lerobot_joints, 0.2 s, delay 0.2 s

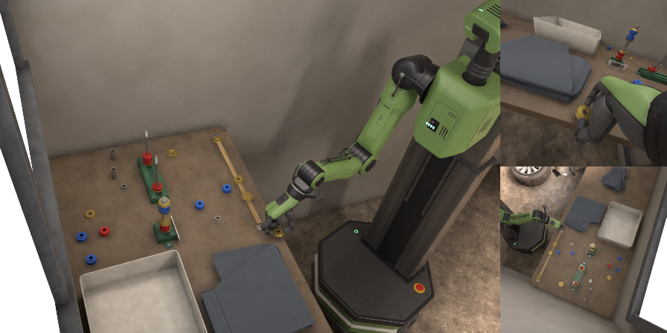R joints 13 1 101 -73 30, 572 -148 814, 13 28 -95, 92 -40 1, 17, tips 17 25 107, 17 68 108, 6 45 65, -10 43 57. Torso joints 687. Base. Camera 1350 406 2109, -50 -46 -73, -76 64 11
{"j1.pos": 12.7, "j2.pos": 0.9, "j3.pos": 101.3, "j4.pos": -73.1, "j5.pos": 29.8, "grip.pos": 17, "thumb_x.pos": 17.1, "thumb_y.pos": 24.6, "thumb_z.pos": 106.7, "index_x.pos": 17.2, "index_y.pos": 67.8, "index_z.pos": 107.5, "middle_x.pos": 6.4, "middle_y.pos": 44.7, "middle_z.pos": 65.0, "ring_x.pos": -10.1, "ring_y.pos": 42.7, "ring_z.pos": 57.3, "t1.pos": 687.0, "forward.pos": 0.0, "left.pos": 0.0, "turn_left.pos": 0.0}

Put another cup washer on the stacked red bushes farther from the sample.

{"j1.pos": 13.3, "j2.pos": 0.9, "j3.pos": 101.5, "j4.pos": -74.2, "j5.pos": 29.8, "grip.pos": 2, "thumb_x.pos": 16.4, "thumb_y.pos": 27.3, "thumb_z.pos": 105.3, "index_x.pos": 17.8, "index_y.pos": 63.5, "index_z.pos": 106.1, "middle_x.pos": 6.4, "middle_y.pos": 44.2, "middle_z.pos": 64.3, "ring_x.pos": -10.0, "ring_y.pos": 42.3, "ring_z.pos": 57.1, "t1.pos": 687.0, "forward.pos": 0.0, "left.pos": 0.0, "turn_left.pos": 0.0}
